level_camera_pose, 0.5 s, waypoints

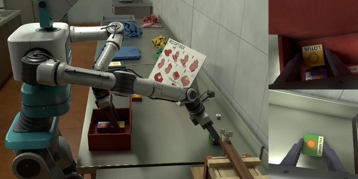R 356 729 1149, 57 82 6, 10 0 -99, 57. L -80 727 1259, 38 93 1, 3 0 -100, 72. Base. Camera 750, 0 40 92, 100 1 0
R589682537557582506510500401057 L480682565538593501503500400072 B500500500

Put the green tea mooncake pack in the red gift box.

R589667537557582506510500401055 L480676565537593501503500400072
